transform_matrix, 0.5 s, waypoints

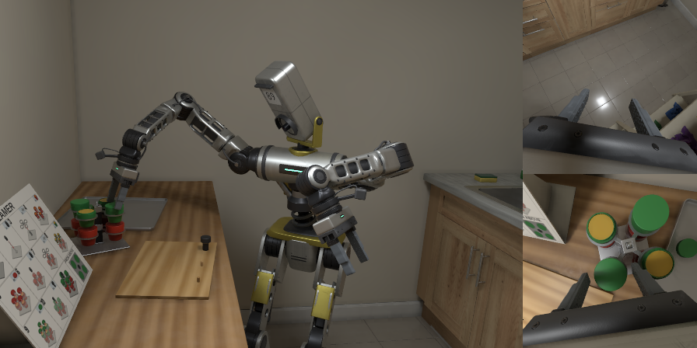R 426 -498 154, 28 -19 -94, -56 -83 0, 74. L 572 298 179, 11 58 -81, 98 -19 0, 72. Base. Camera 1516 439 607, -90 -36 -24, -38 92 4
right matrix: 0.783 -0.557 0.278 0.426 -0.524 -0.831 -0.189 -0.498 0.336 0.002 -0.942 0.154; gripper: 0.074
left matrix: 0.156 0.981 0.112 0.572 0.794 -0.192 0.577 0.298 0.588 -0.001 -0.809 0.179; gripper: 0.072
base: 0.000 0.000 0.000

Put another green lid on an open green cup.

right matrix: 0.799 -0.529 0.285 0.399 -0.497 -0.848 -0.182 -0.542 0.338 0.004 -0.941 0.192
